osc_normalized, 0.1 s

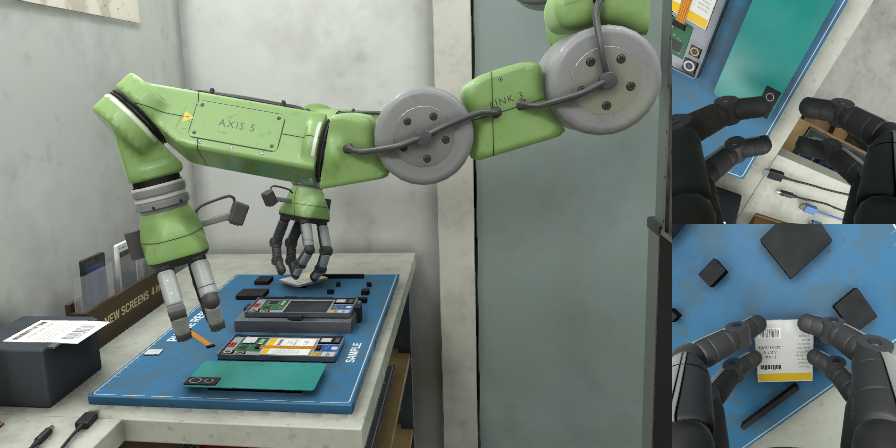R 500 -221 42, 16 18 -97, 77 -63 0, 25, tips 18 -22 145, 18 19 144, -18 29 147, -18 -29 146. L 500 220 87, -18 -2 -98, -47 88 7, 21, tips 18 19 131, 18 -19 130, -18 -18 130, -18 18 130. Base. Camera 195 910 349, 19 -96 -19, -98 -19 -5

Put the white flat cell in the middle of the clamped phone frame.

[-0.005, 0.015, 0.033, -0.007, 0.004, 0.042, 0.60, 0.000, 0.000, 0.000, 0.000, 0.000, 0.000, 0.000, 0.000, 0.000, 0.000, 0.000, 0.000, 0.000, 0.000, 0.000, 0.000, 0.000, 0.000, 0.67, 0.000, 0.000, 0.000, 0.000, 0.000, 0.000, 0.000, 0.000, 0.000, 0.000, 0.000, 0.000, 0.000, 0.000, 0.000]
